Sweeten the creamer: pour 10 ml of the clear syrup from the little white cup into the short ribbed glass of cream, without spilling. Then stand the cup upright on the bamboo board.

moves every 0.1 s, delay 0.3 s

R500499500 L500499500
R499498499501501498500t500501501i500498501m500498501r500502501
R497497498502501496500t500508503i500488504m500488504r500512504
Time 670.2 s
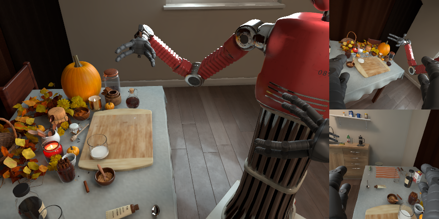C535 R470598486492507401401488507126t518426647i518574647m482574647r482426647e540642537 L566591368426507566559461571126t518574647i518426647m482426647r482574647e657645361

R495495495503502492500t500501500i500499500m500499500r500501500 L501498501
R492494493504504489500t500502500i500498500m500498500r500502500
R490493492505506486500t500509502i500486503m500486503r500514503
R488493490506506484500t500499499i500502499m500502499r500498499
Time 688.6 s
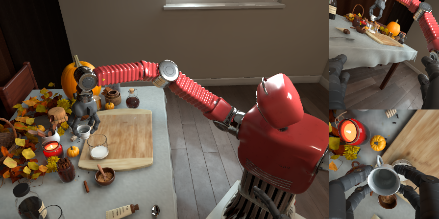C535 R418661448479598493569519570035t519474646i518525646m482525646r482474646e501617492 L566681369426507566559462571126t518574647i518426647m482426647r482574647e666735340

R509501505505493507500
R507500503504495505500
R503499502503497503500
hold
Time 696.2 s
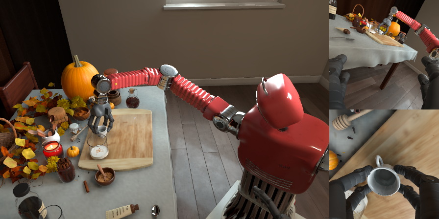C535 R423687479489598484558520579035t519474646i518524646m482525646r482473646e501641527 L566681368425507566559462571126t518574647i518426647m482426647r482574647e666735340

Ri501484495m501484495r502516495
Ri501484495m501484495r502516495
Ri502485495m501484495r502516495
Ri502485495m502484495r502516495
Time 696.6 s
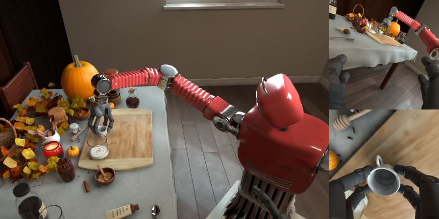C535 R423687479489598484558520579035t519474646i518524646m482525646r482473646e501641527 L566681368425507566559462571126t518574647i518426647m482426647r482574647e666735340

Ri502485495m502484495r502516495
Rt500505499i501491498m501491498r501509498
Rt500501500i500499500m500499500r500501500
Rt500499500i500501500m500501500r500499500
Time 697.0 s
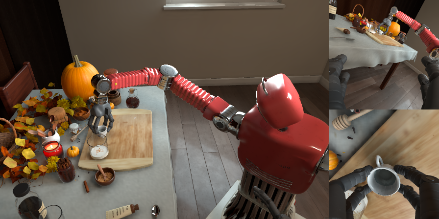C535 R423687479489598484558520579035t519474646i518525646m482525646r482473646e501641527 L566681368425507566559462571126t518574647i518426647m482426647r482574647e666735340

hold
Rt500499500i500500499m500500499
Rt500499500i500501500m500501500r500499500
Rt500496500i500504500m500504500r500496500
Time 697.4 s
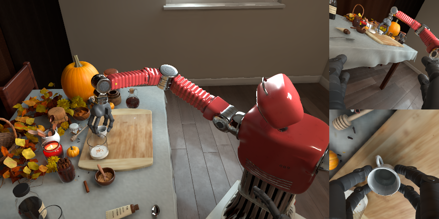C535 R423687479489598484558520579039t519472646i518527646m482527646r482471646e501641527 L566681368425507566559462571126t518574647i518426647m482426647r482574647e666735340

Rt500490500i500511500m500510500r500491500
Rt500490500i500512500m500511500r500490500
Rt500495500i500507500m500507500r500494500
Rr500498500
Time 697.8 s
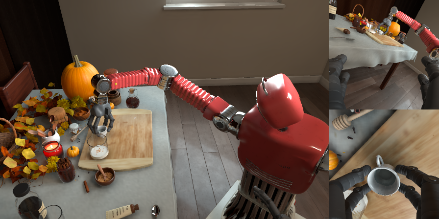C535 R423687479489598484558520579048t519467646i518531646m482531646r482467646e501641527 L566681368425507566559462571126t518574647i518426647m482426647r482574647e666735340

hold
R501497501t500498500i500502500m500502500r500498500
R501492502500500501500
R502485503500500502500t500497500i500503500m500503500r500497500
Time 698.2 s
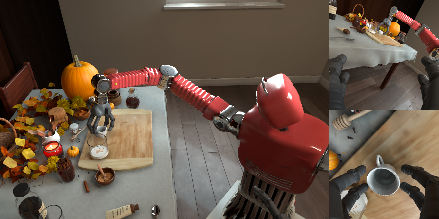C535 R423687479489598484558520579060t519462646i518538646m482538646r482462646e501641527 L566681368425507566559462571126t518574647i518426647m482426647r482574647e666735340

R504478504500500503500i500503500m500503500r500497500
R506472505500500503500t500498500i500503500m500503500r500497500
R507467506500500504500t500497500i500504500m500504500r500497500
R509462506500500505500
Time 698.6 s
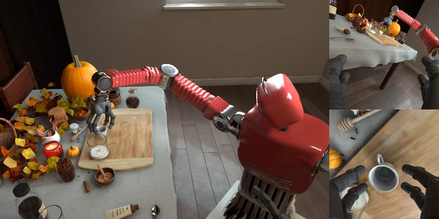C535 R424682480486598484557521579066t519459646i518540646m482540646r482459646e503640528 L566681368426507566559462571126t518574647i518426647m482426647r482574647e666735340

R512459506500500505500t500496500i500504500m500504500r500496500
R512461505500500505500t500498500i500502500m500502500r500498500
R513466504500500505500t500496500i500504500m500504500r500496500
R512473503500500505500t500498500i500502500m500502500r500498500
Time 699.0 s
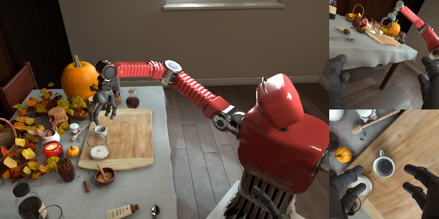C535 R427667482480597484556525579073t519456646i518544646m482544646r482456646e507635531 L566681368426507566559462571126t518574647i518426647m482426647r482574647e666735340

R510480503500500504500t500496500i500504500m500504500r500496500
R507487502
Rr500497500
hold
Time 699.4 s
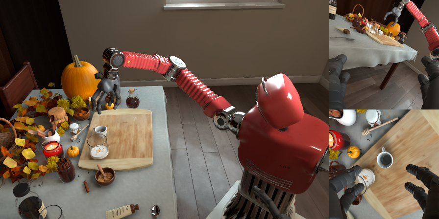C535 R432655483473595484554529579079t519452646i518547646m482547646r482453646e511632533 L566681368426507566559462571126t518574647i518426647m482426647r482574647e666736340

hold
R501498501
hold
hold
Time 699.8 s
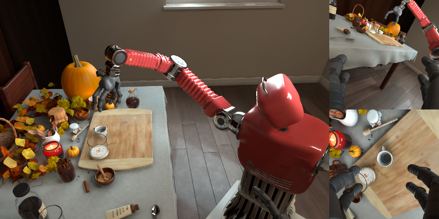C535 R433654483473595484554529579083t519450646i518549646m482549646r482450646e511632533 L566681368425507566559462571126t518574647i518426647m482426647r482574647e666736340

hold
hold
hold
hold
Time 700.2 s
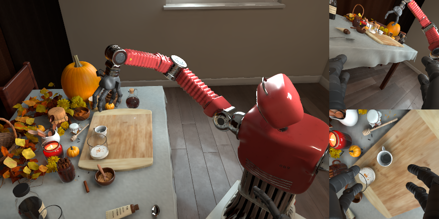C535 R433654483473595484554529579083t519450646i518549646m482549646r482450646e511632534 L566681368425507566559462571126t518574647i518426647m482426647r482574647e666735340

hold
hold
hold
hold
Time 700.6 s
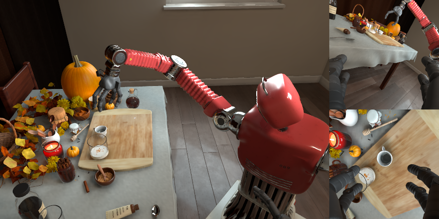C535 R433654483473595484554529579083t519450646i518549646m482549646r482450646e511632534 L566681368425507566559462571126t518574647i518426647m482426647r482574647e666735340

hold
hold
hold
hold
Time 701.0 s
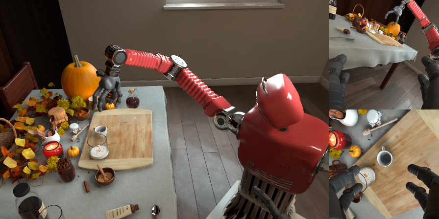C535 R433654483473595484554529579083t519450646i518549646m482549646r482450646e511632534 L566681368425507566559462571126t518574647i518426647m482426647r482574647e666735340

hold
hold
hold
hold
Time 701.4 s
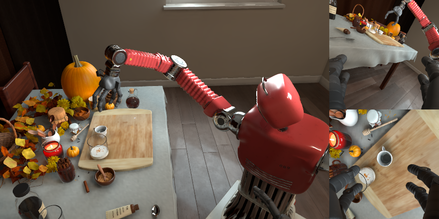C535 R433654483473595484554529579083t519450646i518549646m482549646r482450646e511632534 L566681368425507566559462571126t518574647i518426647m482426647r482574647e666735340

done
